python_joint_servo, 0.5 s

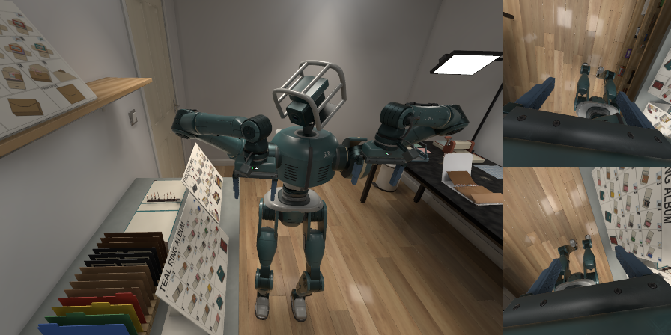R joints 144 47 -112 107 -51 98 -122, 369 -207 1242, 0 0 -100, -5 -100 0, 96. L joints 152 42 -111 111 139 -97 64, 313 164 1269, 0 0 -100, 0 -100 0, 110. Torso joints 440. Base. Camera 915 -208 1649, -87 -2 -50, -3 100 2
right.servo_j([2.511, 0.815, -1.960, 1.861, -0.890, 1.718, -2.122])
right.gripper.move(0.096)
left.servo_j([2.650, 0.736, -1.929, 1.944, 2.428, -1.694, 1.117])
left.gripper.move(0.110)
torso.move(0.440)
base.move(0.000, 0.000, 0.000)

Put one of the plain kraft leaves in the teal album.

right.servo_j([2.535, 1.064, -2.110, 1.883, -1.060, 1.763, -1.973])
right.gripper.move(0.029)
left.servo_j([2.650, 0.735, -1.929, 1.942, 2.428, -1.695, 1.117])
